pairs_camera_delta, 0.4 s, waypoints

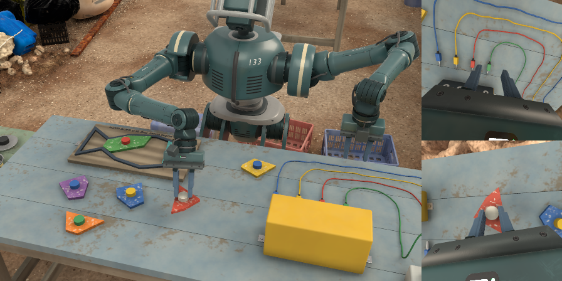R -78 147 1296, -3 99 14, -100 -5 9, 28. L 415 41 1310, 0 80 60, 96 16 -22, 44. Base. Camera 980, -1 -80 -59

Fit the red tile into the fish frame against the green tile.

R: position x=-78 y=-60 z=+84 rotation rx=+0.7 ry=+24.6 rz=+17.7 grip=-28 | L: position x=+0 y=+0 z=+0 rotation rx=+0.0 ry=+0.0 rz=+0.0
